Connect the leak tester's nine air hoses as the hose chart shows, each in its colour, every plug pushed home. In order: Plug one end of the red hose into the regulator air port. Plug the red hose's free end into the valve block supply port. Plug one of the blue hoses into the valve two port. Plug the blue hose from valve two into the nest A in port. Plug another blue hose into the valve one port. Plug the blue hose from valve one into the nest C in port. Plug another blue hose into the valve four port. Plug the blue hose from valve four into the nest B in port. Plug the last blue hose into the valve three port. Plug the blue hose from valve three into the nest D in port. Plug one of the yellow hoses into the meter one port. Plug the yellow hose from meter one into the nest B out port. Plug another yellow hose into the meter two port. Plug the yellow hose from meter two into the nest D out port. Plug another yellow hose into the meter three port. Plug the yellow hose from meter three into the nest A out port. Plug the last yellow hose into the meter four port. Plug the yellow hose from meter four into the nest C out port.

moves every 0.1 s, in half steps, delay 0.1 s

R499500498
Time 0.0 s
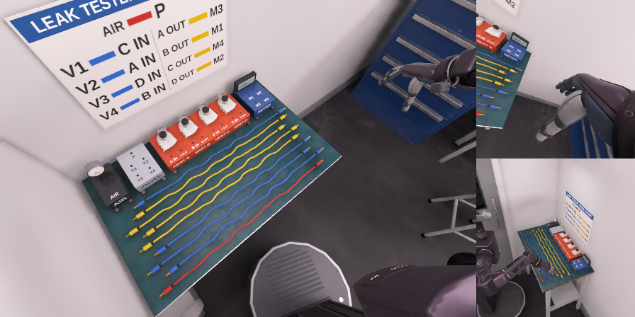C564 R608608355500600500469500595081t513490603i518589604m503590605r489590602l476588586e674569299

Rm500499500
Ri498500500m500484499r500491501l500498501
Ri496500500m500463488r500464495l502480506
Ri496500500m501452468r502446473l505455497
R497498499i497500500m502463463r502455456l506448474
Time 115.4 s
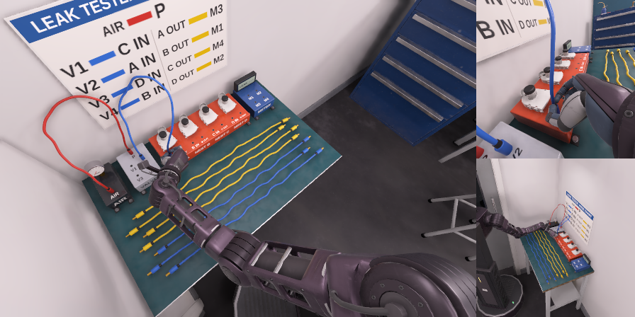C564 R447664337445562557572500570000t516529590i516546591m505537556r492535550l482534545e507630255

R537482457499498498500t499495501i499509500m500501504r500499503
R554464440501492497500t499495500m500501503
R563454431502484495500m500500502r500500502l500500501e580542444
R554456427501474493500m500499502l500500501e596542469
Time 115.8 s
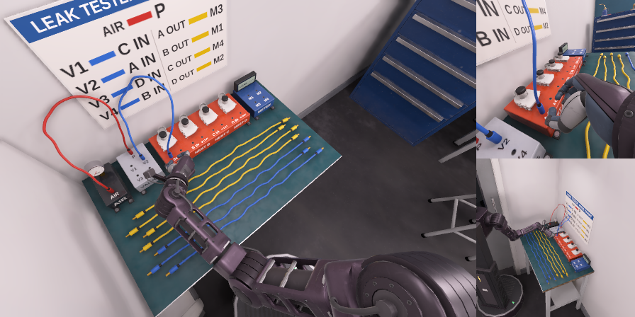C564 R457658325443563553568499574010t514524590i515555591m505538561r492534553l482533548e518638242

R537466426499468489500l500500501e596534493
R517478431499464487500l501500502e584524515
R501488436500462487500e572516528
R495496441500462487500e557512524
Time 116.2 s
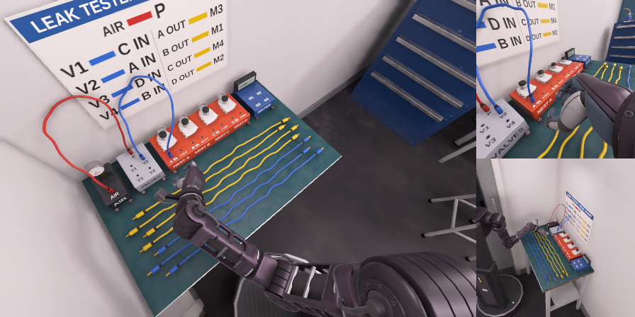C564 R461653312438568540550495586010t514523590i515555591m505537562r492534555l482533550e532642242

R494500443499462487500e544508515
R494500448499464489500
R493502451499464489500
R492504453499464487500
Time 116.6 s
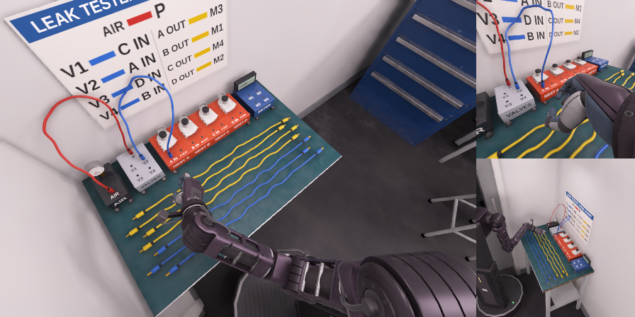C564 R460653299436574521522492597010t514523590i515555591m505537562r492534555l483533550e544644245

R492506453499462487500
R492508453499462487500
R494508454499464489500e525498530
R493510455499464489500
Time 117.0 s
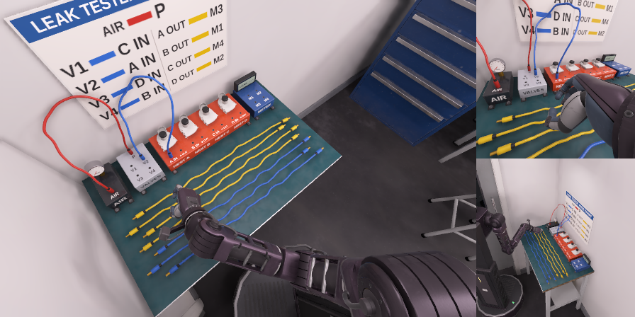C564 R458655289440580504495491599010t514523590i515555591m505537562r492534555l483533550e549644250

R493510457499464487500
R493512457499462487500e514492540
R491514456499462487500e511490548
R491518456499464487500e507490545
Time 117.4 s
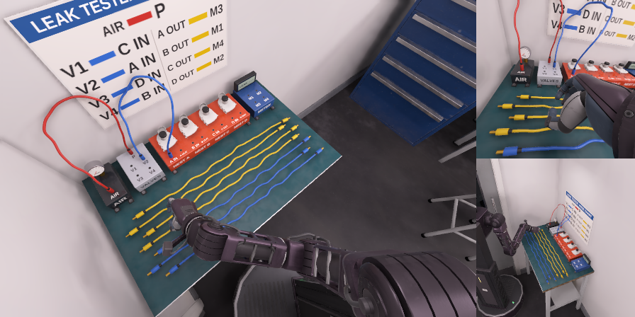C564 R457658279449585488467494594010t514523590i515556591m505537562r492534555l483533550e552643258

R493524455499464487500
R493534455499464489500
R492544458499466489500
R493548466498472490500
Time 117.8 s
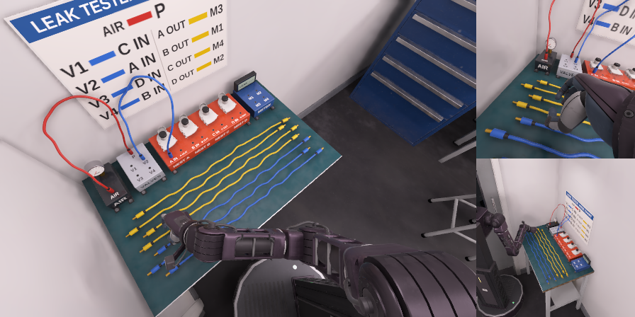C564 R455665270461589476444498583010t514523590i515555591m505537562r492534555l483533550e552642264

R495544474498478492500
R498526486
R498510492500496500500
hold
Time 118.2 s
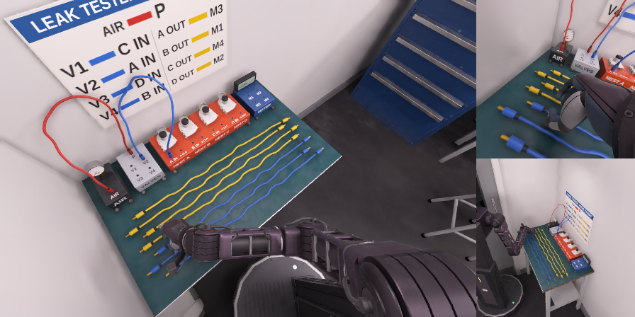C564 R455671266467590472436500577010t514523590i515555591m505537562r492534555l483533550e552641265

hold
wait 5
R485518487
R472538478
R474548477500502500500
